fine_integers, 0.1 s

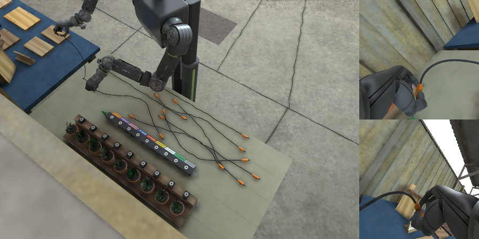R 523 -435 214, 68 5 -73, 71 -28 65, 3, tips 15 28 90, 15 49 92, 5 38 53, -8 37 47, -18 35 43. L 523 -29 113, 30 2 -95, -94 -18 -30, 3, tips 14 -28 91, 15 -49 91, 5 -38 53, -9 -36 47, -18 -35 43. Base. Camera 614 990 1314, -28 -41 -87, -82 57 0
52276,-43504,21408,20584,15835,8627,285,1492,2788,9022,1522,4894,9153,539,3773,5280,-816,3652,4663,-1845,3528,4289,52296,-2872,11316,-22430,18546,-3303,310,1437,-2765,9057,1524,-4896,9140,530,-3773,5284,-856,-3621,4702,-1828,-3480,4297,0,0,0

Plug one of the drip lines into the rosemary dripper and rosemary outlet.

52632,-44040,20111,22109,14658,9889,0,1530,3495,8716,1607,4230,8813,540,3775,5272,-824,3616,4677,-1814,3514,4311,52067,-1978,12290,-23939,17426,-5399,0,1476,-3433,8782,1606,-4373,8911,531,-3775,5275,-905,-3577,4648,-1790,-3459,4320,-19,11,2
